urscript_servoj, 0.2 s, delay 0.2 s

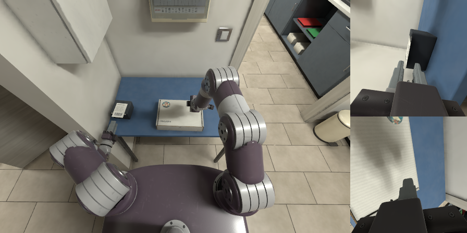R joints -9 53 23 88 0 -21 -82, 584 -103 147, 59 9 -80, 81 -3 59, 0. L joints 49 91 37 52 -54 -89 -91, 479 394 73, 100 -9 -2, -2 1 -100, 23. Torso joints 833. Base. Head 0 58. Camera 10 3 915, 53 0 -85, 0 -100 0
servoj([-0.1605, 0.9278, 0.3967, 1.5399, 0.0087, -0.3660, -1.4232]) # right
rq_move(255) # right
servoj([0.8506, 1.5852, 0.6448, 0.9130, -0.9407, -1.5507, -1.5819]) # left
rq_move(192) # left
set_torso([0.833])
set_base([0.000, 0.000, 0.0000])
set_head([0.0001, 1.0117])

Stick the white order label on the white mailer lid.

servoj([-0.1509, 0.9414, 0.3906, 1.5242, -0.0160, -0.3547, -1.4054]) # right
servoj([0.7516, 1.6142, 0.6016, 0.8670, -0.8562, -1.5181, -1.5385]) # left
rq_move(205) # left
set_base([-0.001, 0.000, 0.0025])
